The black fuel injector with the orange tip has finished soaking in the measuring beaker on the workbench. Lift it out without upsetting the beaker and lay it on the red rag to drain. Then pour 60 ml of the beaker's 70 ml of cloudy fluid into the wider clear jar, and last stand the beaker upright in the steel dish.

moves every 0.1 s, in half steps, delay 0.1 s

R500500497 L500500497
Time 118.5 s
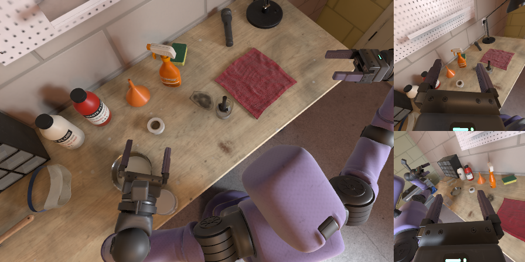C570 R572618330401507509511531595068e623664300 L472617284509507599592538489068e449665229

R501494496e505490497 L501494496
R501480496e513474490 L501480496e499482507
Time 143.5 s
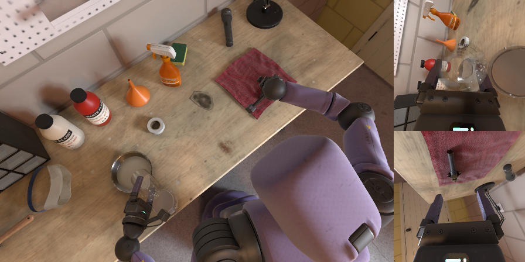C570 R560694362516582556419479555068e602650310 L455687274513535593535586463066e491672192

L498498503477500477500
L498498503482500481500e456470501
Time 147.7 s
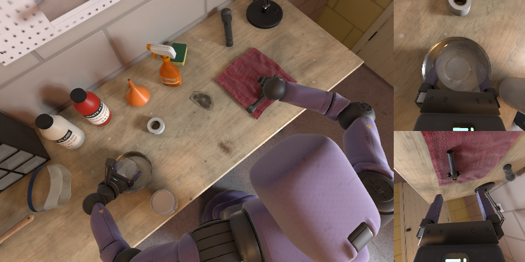C570 R560693362516582556419479555068e602650310 L434711290531567568591500459066e456660219

hold
L502500497500500500496
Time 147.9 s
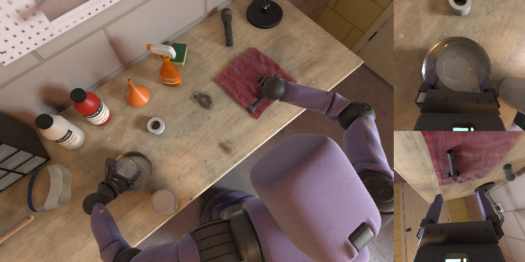C570 R560694362516582556419479555068e602650310 L434711290531567568591500459066e456660219

L502500497500500500510
hold
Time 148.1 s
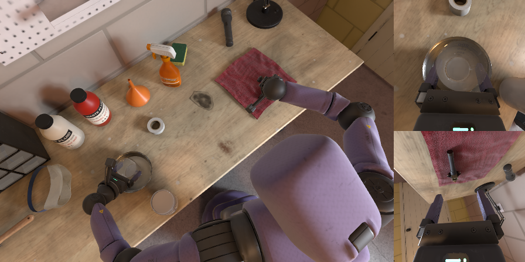C570 R560694362516582556419479555068e602650310 L434711290531567568591500459065e456660220

hold
hold
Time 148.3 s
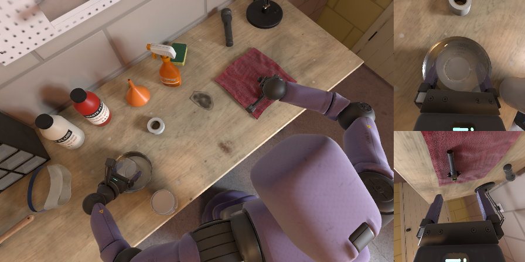C570 R560694362516582556419479555068e602650310 L433712289531567568591500459068e456660220

hold
hold
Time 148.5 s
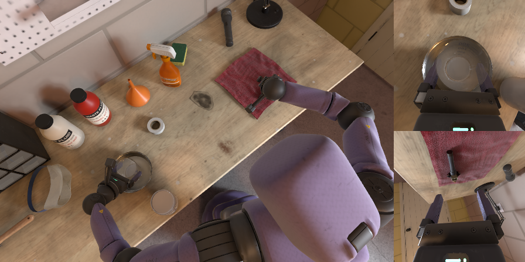C570 R560694362516582556419479555068e602650310 L433712290531567568591500459068e456660220

hold
hold
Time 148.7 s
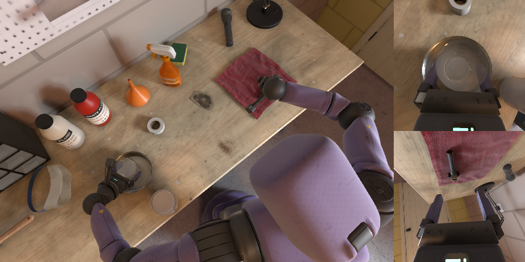C570 R560694362516582556419479555068e602650310 L434712289531567568591500459068e456660220

hold
hold
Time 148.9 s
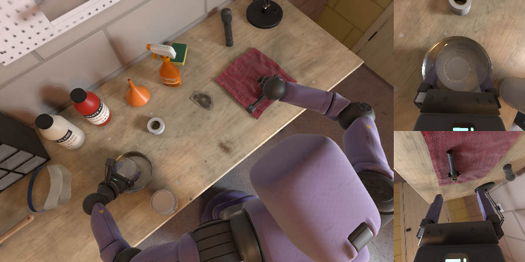C570 R560694362516582556419479555068e602650310 L434712289531567568591500459068e456660220

hold
L503492492
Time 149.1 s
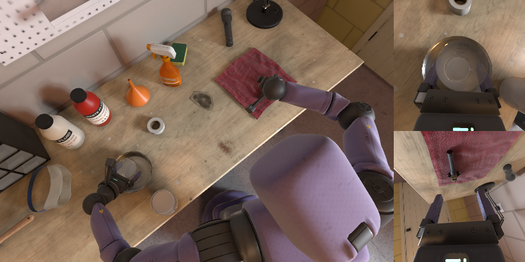C570 R560694362516582556419479555068e602650310 L433712289531567568591500459068e456660220

L498486486
L496478479
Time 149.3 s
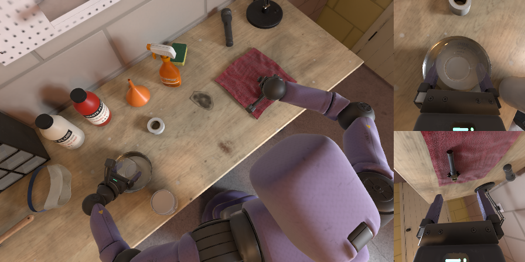C570 R560694362516582556419479555068e602650310 L433711289531567568591500459068e456659219

L494474475
L492470471
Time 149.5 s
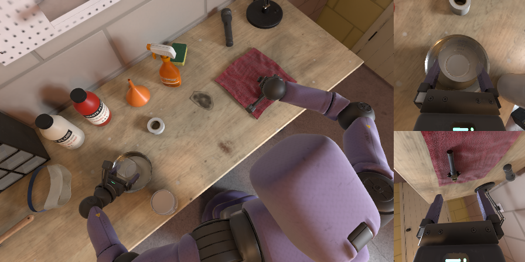C570 R560694362516582556419479555068e602650310 L432708286531567568591500459068e456658217

L491464470
L489454466
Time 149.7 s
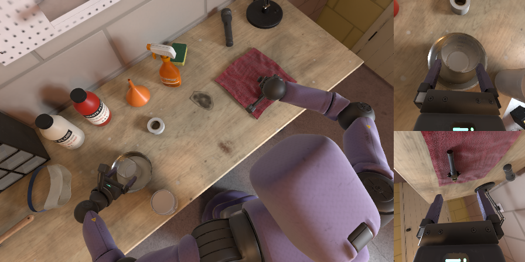C570 R560694362516582556419479555068e602650310 L431705283531567568591500459068e455655215

L488446460
L490448461
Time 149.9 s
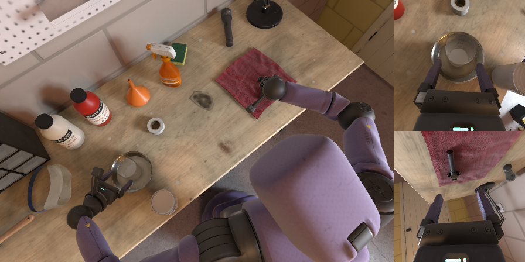C570 R560694362516582556419479555068e602650310 L429700280531567568591500459068e455652212

L492454468
L494466478
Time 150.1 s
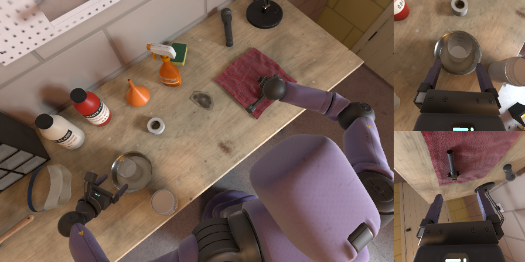C570 R560694362516582556419479555068e602650310 L427694276531567568591500459068e455650209

L498478486
hold
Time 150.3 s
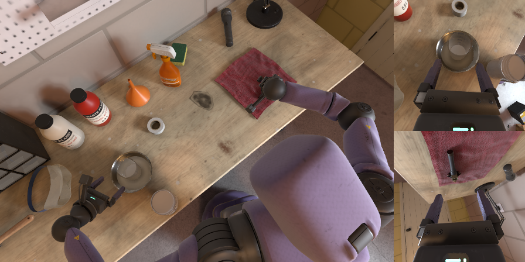C570 R560694362516582556419479555068e602650310 L426691274531567568591500459068e456649207

hold
hold
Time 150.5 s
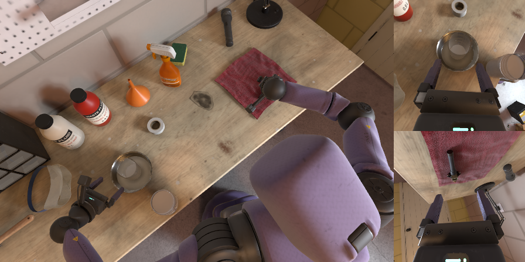C570 R560694362516582556419479555068e602650310 L426691273531567568591500459068e456649207

hold
hold
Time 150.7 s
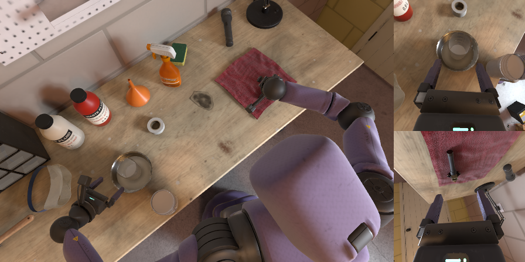C570 R560694362516582556419479555068e602650310 L426691273531567568591500459068e456649207

hold
hold
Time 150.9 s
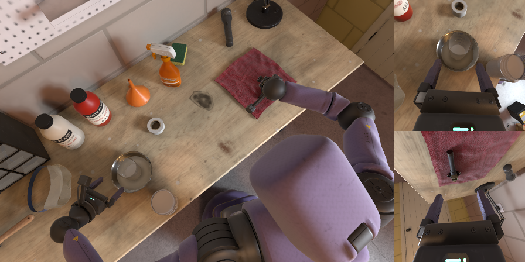C570 R560694362516582556419479555068e602650310 L426691273531567568591500459068e456649207

hold
hold
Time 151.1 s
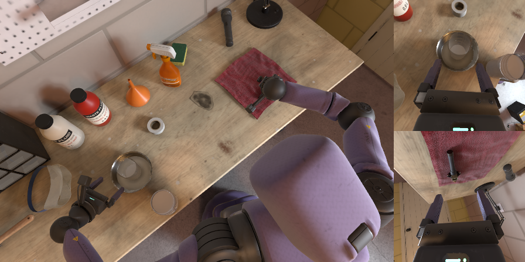C570 R560694362516582556419479555068e602650310 L426691273531567568591500459068e456649207

hold
hold
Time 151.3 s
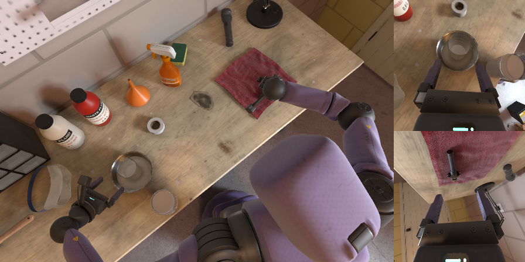C570 R560694362516582556419479555068e602650310 L426691273531567568591500459068e456649207

hold
hold
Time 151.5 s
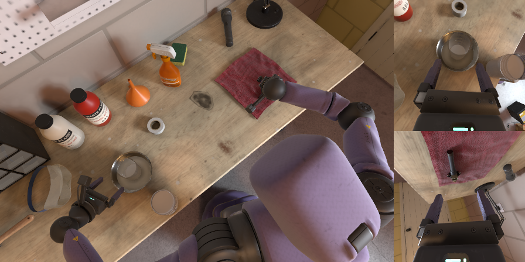C570 R560694362516582556419479555068e602650310 L426691273531567568591500459068e456649207

hold
hold
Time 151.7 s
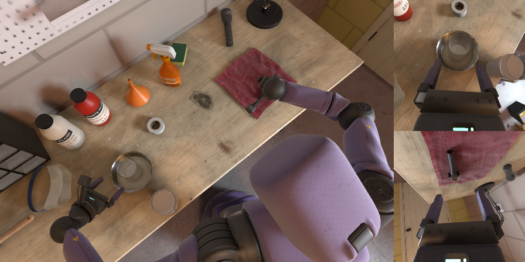C570 R560694362516582556419479555068e602650310 L426691273531567568591500459068e456649207

hold
hold
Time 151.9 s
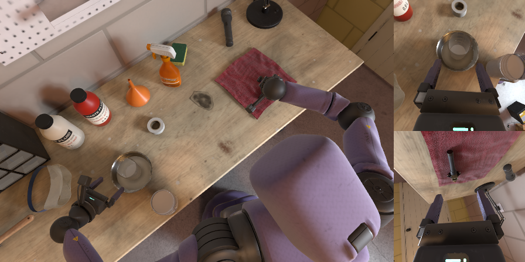C570 R560694362516582556419479555068e602650310 L426691273531567568591500459068e456649207

done
